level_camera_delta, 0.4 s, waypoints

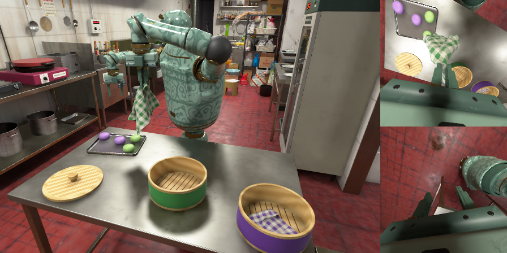R -451 408 1355, 1 100 1, 94 -1 33, 60. L -174 222 865, 1 100 1, 99 -1 -12, 9. Base. Camera 554, 1 42 91, 100 -1 0

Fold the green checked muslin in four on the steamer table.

R506499492500503500485 L491500506500500500496 B500500500
